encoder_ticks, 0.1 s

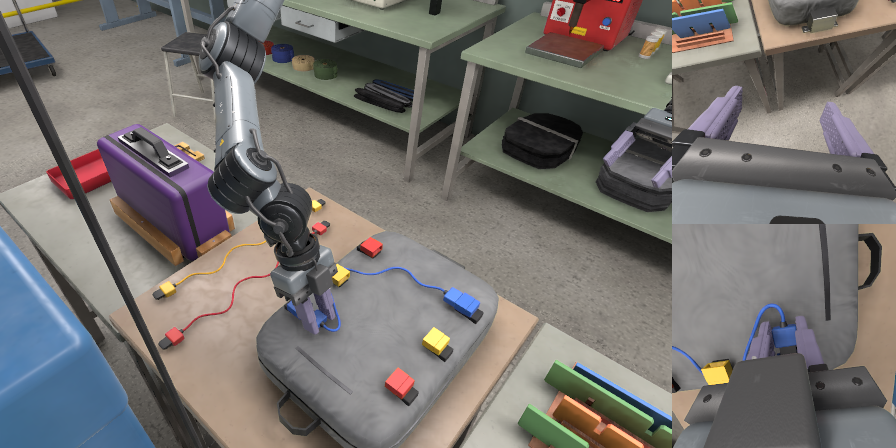R joints 27 30 -36 71 -62 -37 36, 518 -226 117, 18 22 -96, 78 -62 0, 29. L joints -46 100 -49 115 38 19 -147, 186 382 220, 46 -60 -66, -85 -50 -13, 94. Torso joints 644. Base. Camera 982 -167 747, -74 -5 -67, -7 100 0
2357,2394,1643,2860,1342,1624,2463,29,1530,3190,1492,3356,2478,2268,374,94,644,0,0,2048

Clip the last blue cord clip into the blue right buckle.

2347,2408,1648,2875,1331,1624,2470,0,1529,3188,1492,3357,2477,2268,372,94,644,0,0,2048
